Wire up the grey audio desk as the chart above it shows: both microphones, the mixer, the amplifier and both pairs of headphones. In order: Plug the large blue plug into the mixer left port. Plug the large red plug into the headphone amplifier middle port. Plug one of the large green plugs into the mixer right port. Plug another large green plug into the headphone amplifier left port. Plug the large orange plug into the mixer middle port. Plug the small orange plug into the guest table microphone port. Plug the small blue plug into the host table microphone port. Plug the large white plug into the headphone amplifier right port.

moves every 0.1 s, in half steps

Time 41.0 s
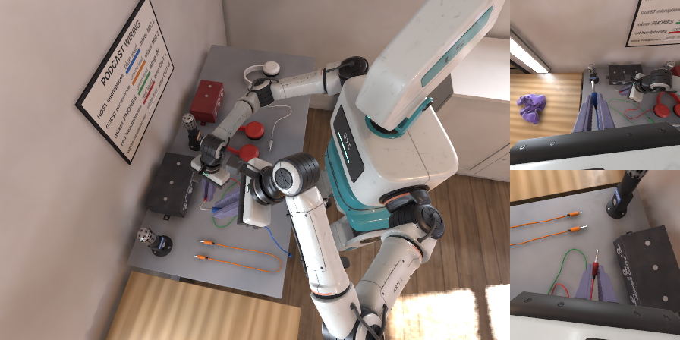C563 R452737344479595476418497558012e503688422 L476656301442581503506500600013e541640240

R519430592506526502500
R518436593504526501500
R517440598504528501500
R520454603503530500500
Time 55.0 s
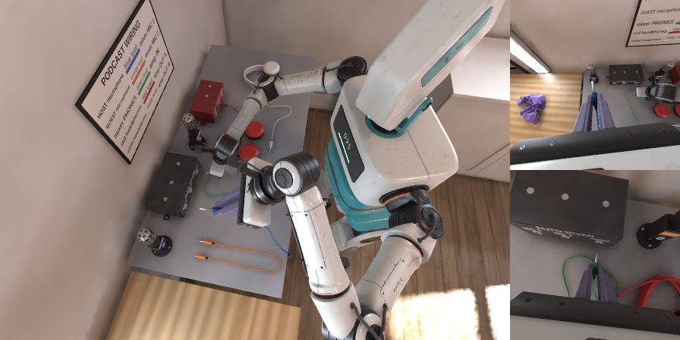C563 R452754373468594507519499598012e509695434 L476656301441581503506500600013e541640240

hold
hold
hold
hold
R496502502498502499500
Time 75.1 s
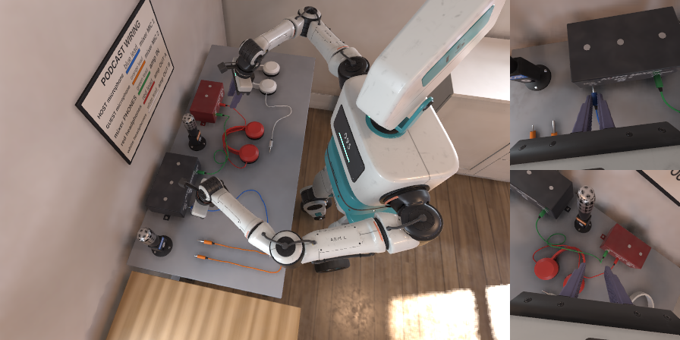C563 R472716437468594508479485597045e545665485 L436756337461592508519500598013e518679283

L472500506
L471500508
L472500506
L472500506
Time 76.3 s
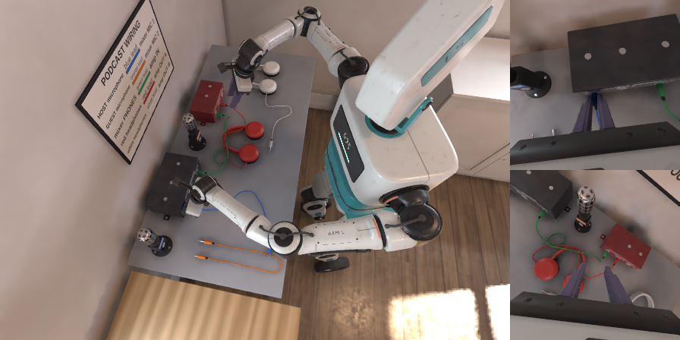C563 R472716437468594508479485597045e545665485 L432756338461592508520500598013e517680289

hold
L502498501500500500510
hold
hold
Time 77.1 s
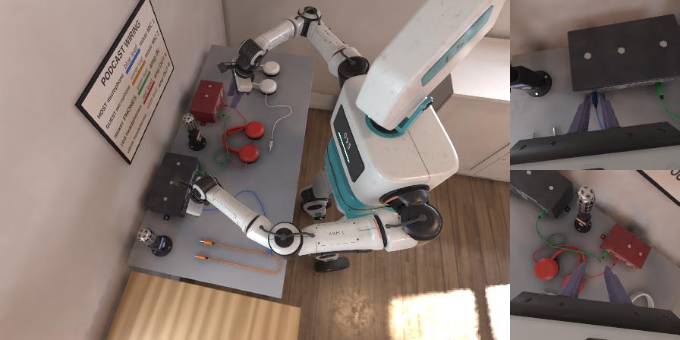C563 R472716437468594508479485597045e545665485 L433754338461592508520500598023e518679287

L530446478
L544434458501500498523
L555438434501500498500
L563452415
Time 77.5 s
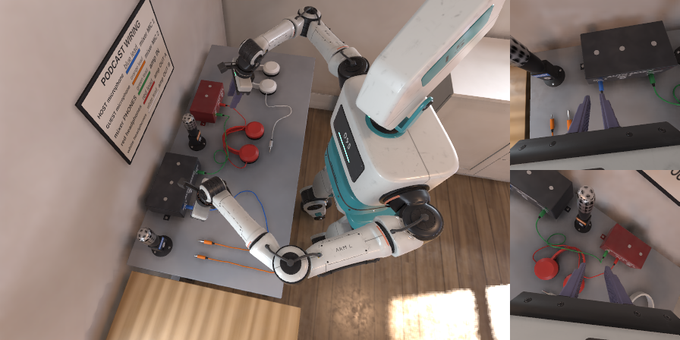C563 R472716437468594507479485597045e545665485 L442741329460591508520500598023e520672269

L566480404
L565510403e558496398
L552536416e550502425
L534550435e540514450
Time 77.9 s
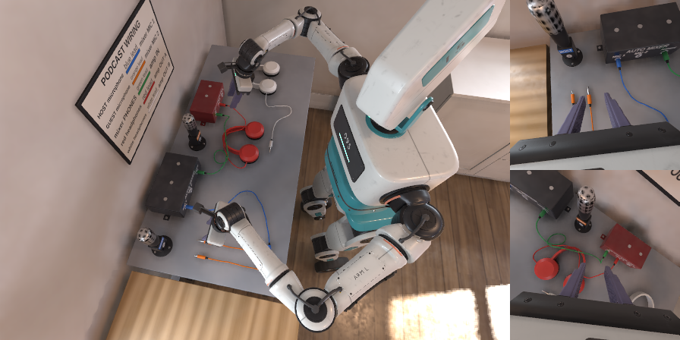C563 R472716437468594508479485597045e545665485 L455742308460591508520500598046e531671247

L514550463500500500500
L498538486500500500500
L495522496
hold
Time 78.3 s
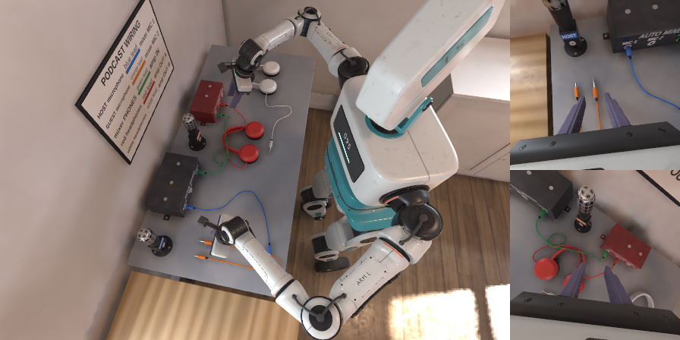C563 R472716437468594508479485597045e545665485 L456750303461592508520500598046e534674245

hold
hold
hold
L496508502500500500483
L492516504
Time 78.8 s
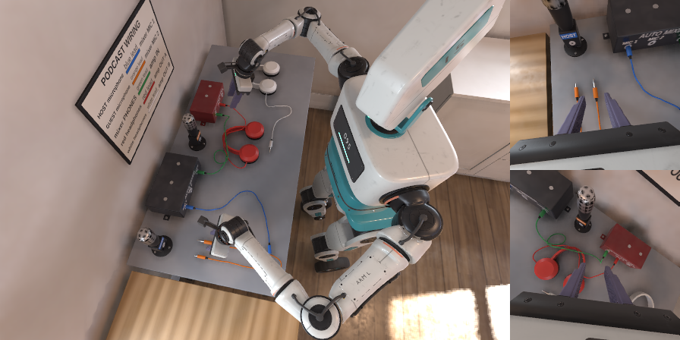C563 R472716437468594508479485597045e545665485 L456751304461592508520500598046e534675245

L489528504
L488534506
L488534503
L488528503
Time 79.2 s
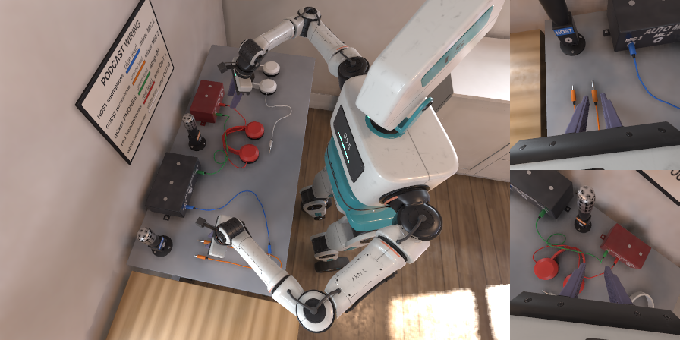C563 R472716437468594508479485597045e545665485 L453757305461592508520500598029e532678248

L490522503
L493514502
L497508500
hold
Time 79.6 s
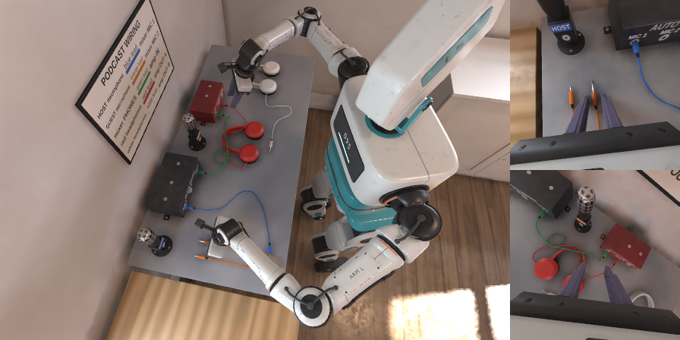C563 R472716437468594508479485597045e545665485 L452761305461592508520500598029e532680250

hold
L500500500500500500471
hold
hold
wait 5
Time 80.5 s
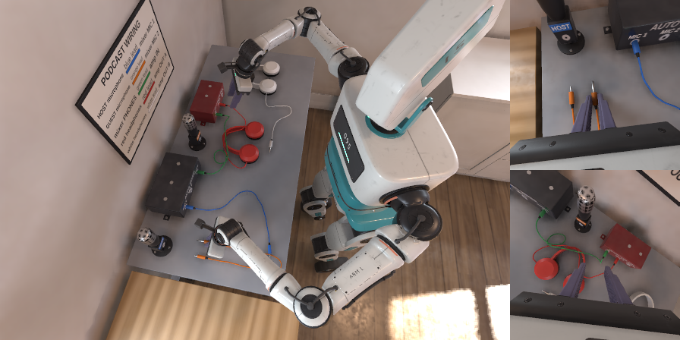C563 R472716437468594508479485597045e545665485 L452761305461592508520500598013e532680250

hold
hold
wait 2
L499480502
L501460506
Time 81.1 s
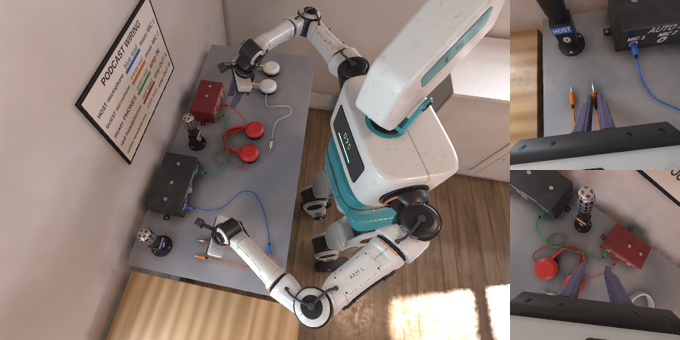C563 R472716437468594508479485597045e545665485 L452758305460591508520500598012e532679250

L503442522
L501432544
L503434574
L505446596e459472557
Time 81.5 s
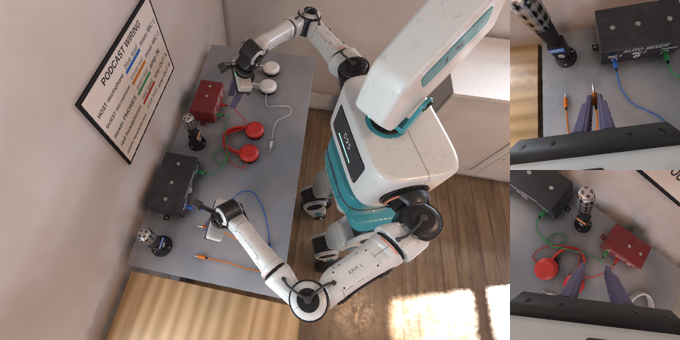C563 R472716437468594508479485597045e545665485 L452744318461592508520500598012e528674253

L505472609498500499500
L504500613
L501526608
L497542597
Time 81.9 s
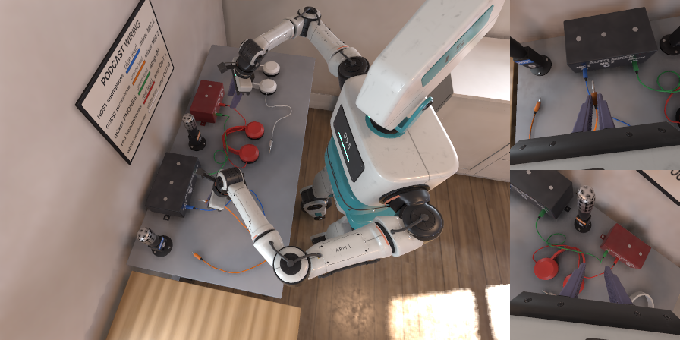C563 R472716437468594508479485597045e545665485 L453746342462592507520500598012e519673272

L486544576
L477540551500500503500
L473530527
L476522511
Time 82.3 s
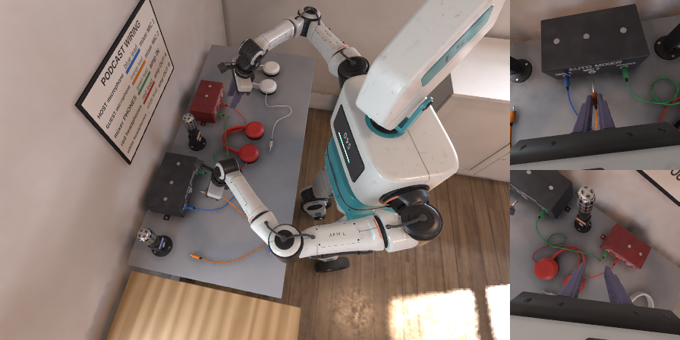C563 R472716437468594508479485597045e545665485 L448754352461592507519501598012e518678286

L486510502
hold
L498500499
hold
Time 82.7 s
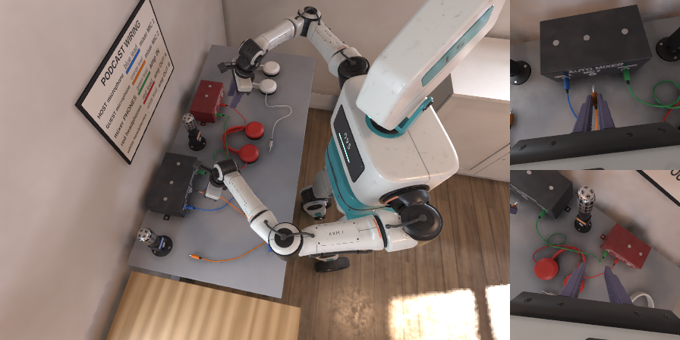C563 R472716437468594508479485597045e545665485 L447754352461592508520500598012e518679288

hold
hold
L497502500
L493504502
L488506506
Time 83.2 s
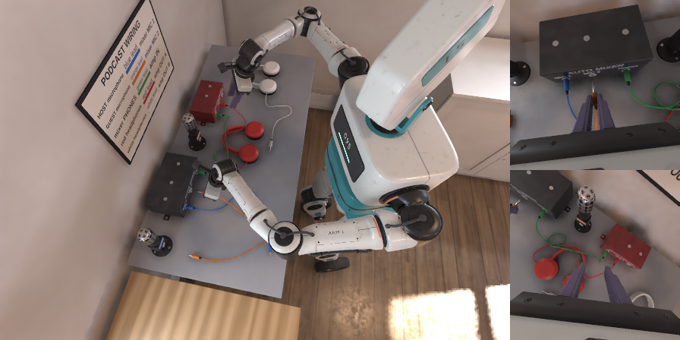C563 R472716437468594508479485597045e545665485 L446755353461592508520500598012e518679288

L485508506
L485506503502500501500
L486502504
L488498503
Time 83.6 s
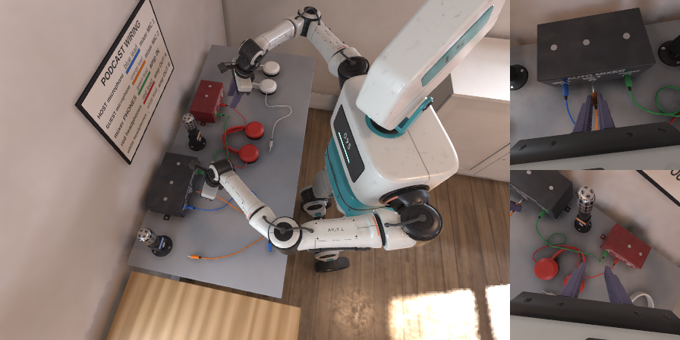C563 R472716437468594508479485597045e545665485 L443756354460591508520500598012e518680292

L488498503
L485500503
L480500502
L476500504
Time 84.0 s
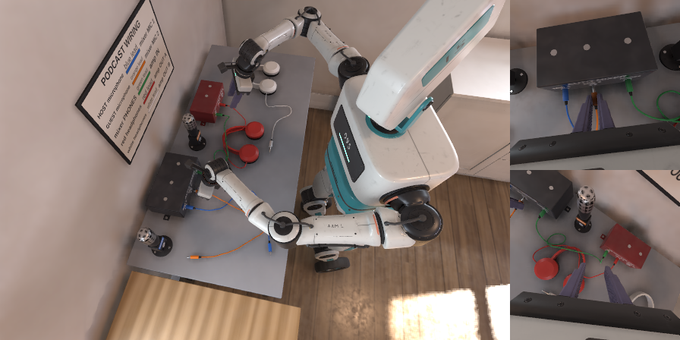C563 R472715437468594508479485597045e545665485 L440756354461592508520500598012e518680296

L471498505
L467500507
L469500506
L468500505
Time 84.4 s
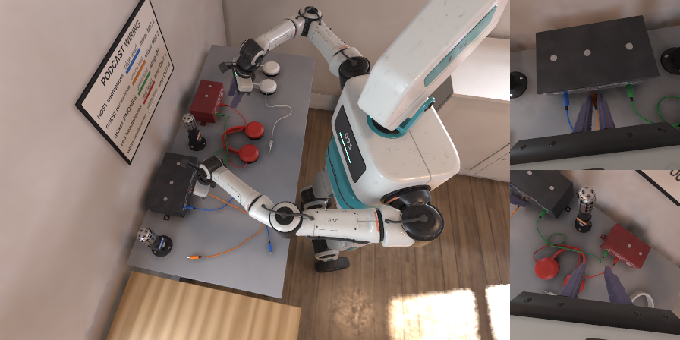C563 R473715436467594508479485597045e545665485 L436756355463592508519500598013e518680302

L471500505
hold
hold
L494500501
